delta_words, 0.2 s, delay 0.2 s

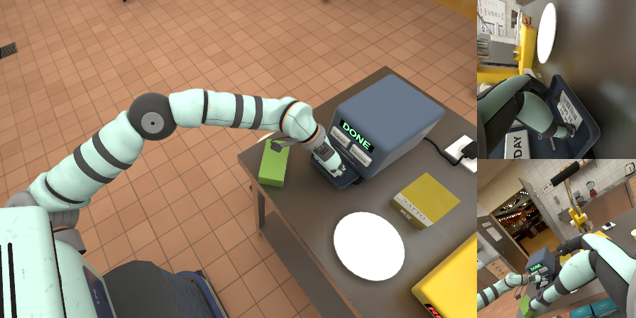R 55 324 -99, -17 20 97, 99 0 17, 81, tips 13 -10 103, 18 89 104, 3 90 105. L 196 619 330, 41 86 29, -56 0 83, 28, tips 12 -10 105, 12 -64 105, 5 -37 58. Camera 647, -7 86 50, 100 8 0

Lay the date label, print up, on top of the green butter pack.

R right 0 L left 2 up 9 near 1 tipaway 0 close 15t501497500i501504500m500500501
